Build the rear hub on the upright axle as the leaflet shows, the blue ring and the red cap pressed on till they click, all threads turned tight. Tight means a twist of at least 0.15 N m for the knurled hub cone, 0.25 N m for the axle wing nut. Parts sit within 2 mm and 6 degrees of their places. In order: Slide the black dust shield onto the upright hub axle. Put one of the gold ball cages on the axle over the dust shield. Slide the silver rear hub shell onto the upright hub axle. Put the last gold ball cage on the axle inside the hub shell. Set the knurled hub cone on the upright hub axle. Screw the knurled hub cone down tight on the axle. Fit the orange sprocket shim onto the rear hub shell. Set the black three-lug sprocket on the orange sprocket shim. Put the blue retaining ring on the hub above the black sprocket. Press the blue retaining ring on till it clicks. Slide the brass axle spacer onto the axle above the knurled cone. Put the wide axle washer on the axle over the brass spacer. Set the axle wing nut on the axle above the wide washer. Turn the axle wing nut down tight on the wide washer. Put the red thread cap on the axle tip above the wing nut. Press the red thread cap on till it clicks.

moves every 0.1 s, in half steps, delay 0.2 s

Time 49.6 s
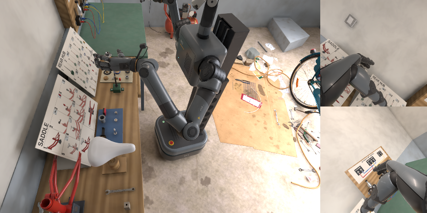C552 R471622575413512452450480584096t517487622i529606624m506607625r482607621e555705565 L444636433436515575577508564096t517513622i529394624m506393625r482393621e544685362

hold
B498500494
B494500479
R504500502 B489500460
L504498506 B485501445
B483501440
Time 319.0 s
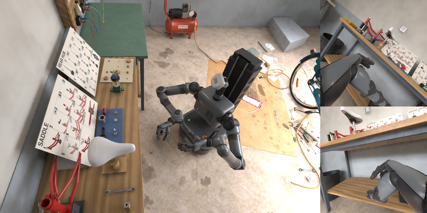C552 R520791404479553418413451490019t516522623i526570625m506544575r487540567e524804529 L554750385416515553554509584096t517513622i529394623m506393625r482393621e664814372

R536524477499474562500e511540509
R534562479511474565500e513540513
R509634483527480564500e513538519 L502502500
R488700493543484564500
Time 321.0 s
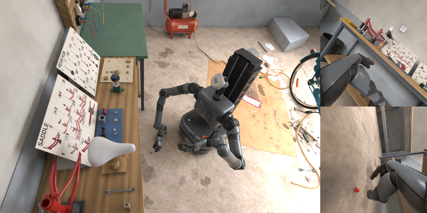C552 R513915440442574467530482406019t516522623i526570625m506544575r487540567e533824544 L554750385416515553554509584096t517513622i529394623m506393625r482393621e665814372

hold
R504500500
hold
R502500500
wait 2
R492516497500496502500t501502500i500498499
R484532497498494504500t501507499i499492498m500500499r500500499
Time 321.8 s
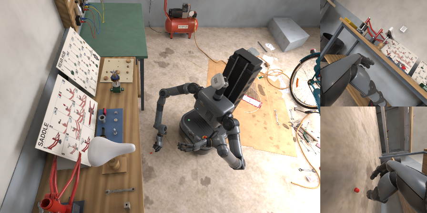C552 R513915440442574467530482406019t516522623i526570625m506544575r487540567e533824544 L554750385416515553554509584096t517513622i529394623m506393625r482393621e665814372

R476544494498492504500t501502500i500497500m500500501r500499500
R476550494498492504500t501505499i500497499m500500499r500499500
R478542494498494504500t501512497i499490497m500500497r500500498
R488530495498496502500t499500500i500499500m500501500r500501500
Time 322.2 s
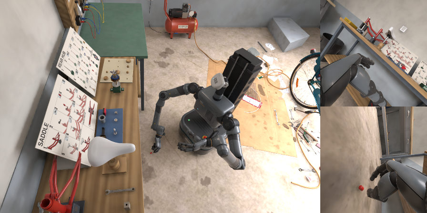C552 R508924438441572462536481409012t517526623i525566624m506544575r487540566e532825534 L554750385416515553554509584096t517513622i529394623m506393625r482393621e665814372

R494516498t500504499i500495499m500500499r500501499
Rt499493502i501507502m500500502r500500502
R502500500
hold
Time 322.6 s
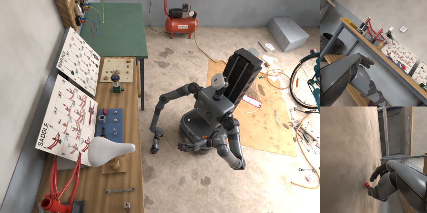C552 R506928438442571460537480409006t517530622i525561623m506544573r487541566e533826530 L554750385416516553554509584096t517513622i529394623m506393625r482393621e665814372

hold
R498508498502500502500
R496514496502502502500
R498514498
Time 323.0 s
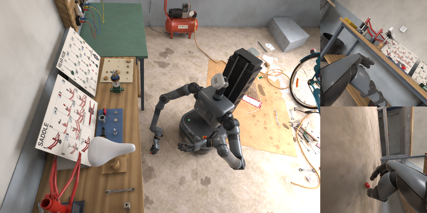C552 R506928437441571461537481409013t517526623i525567624m506544575r487540567e534827529 L554750385416515553554509584096t517513622i529394623m506393625r482393621e665814372

R500510500
R502506500
hold
hold
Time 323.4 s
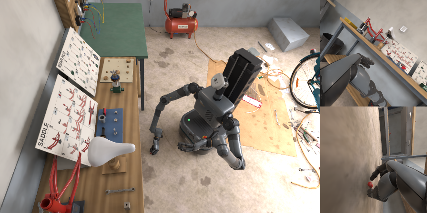C552 R506931437441571462537481409013t516526623i525567624m506544575r487540567e535828527 L554750385416515553554509584096t517513622i529394623m506393625r482393621e665814372

Rt502500500
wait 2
R502502500506500504500
R504502500512500507500
Rt502500501
R504502502504500502500t501500500
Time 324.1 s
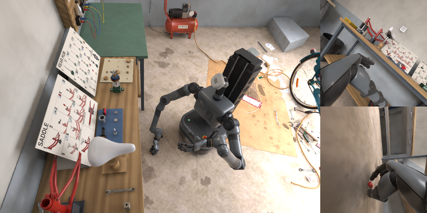C552 R506931437439571464537485408013t517526623i525567624m506544575r487540567e535828528 L554751385416515553554509584096t517513622i529394623m506393625r482393621e665814372

Rt499500500
Rt499500500i500500501
Rt499503500i500499501
Rt500505500i500496500
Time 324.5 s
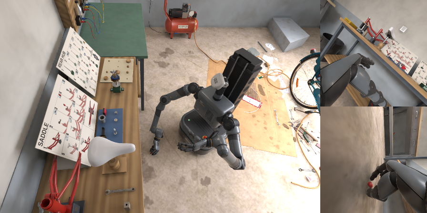C552 R506930437438570466537488408013t517526624i525567625m506544575r487540567e535829529 L554750385416515553554509584096t517513622i529394623m506393625r482393621e665814372

Rt500505500i499494500
Rt500505500i499493500
Rt500504500i499493499
Rt500504500i499491499
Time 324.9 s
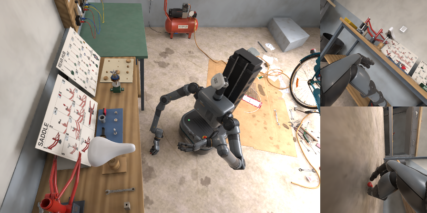C552 R506930437438570465537487408007t517531624i525564626m506544575r487540567e535829529 L554750385416515553554509584096t517513622i529394623m506393625r482393621e665814372

Rt500504500i499492499
Rt500504500i499493499
Rt500502499i499495498
Rt501506498i499491497m500500499r500500498
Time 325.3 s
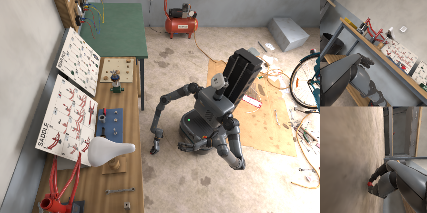C552 R506930436438570465537487408001t517534624i525559626m506544575r487540567e535829529 L554750385416515553554509584096t517513622i529394623m506393625r482393621e665814372

Rt502510496i499487495m500500497r500500497
Rt502512496i499487495
Ri499486495m500500497r500500497
Rm500500497r500500497
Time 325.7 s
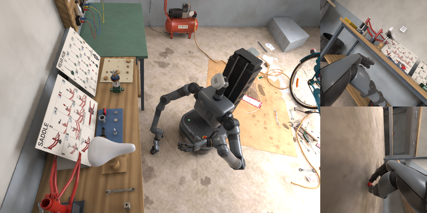C552 R506930437438570465537487408000t516536623i524558625m506544572r487540564e535829529 L554750385416515553554509584096t517513622i529394623m506393625r482393621e665814372

Rm500500497r500500497
Rm500500497r500500497
hold
R502500500500500500500m500500497r500501497
hold
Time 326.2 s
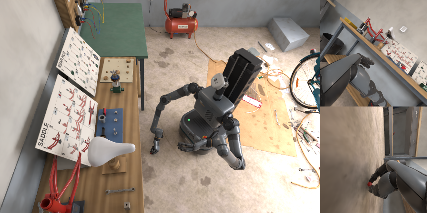C552 R506930437438570465537487408000t516536623i524557625m506544568r487540560e535829529 L554750385416515553554509584096t517513622i529394623m506393625r482393621e665814372

hold
Rm500500497r500501498
Rt503509498i499489496m500500498r500501499
Rt501504499i499495498m500500499
Rt500499500i500501500m500500502r500499501
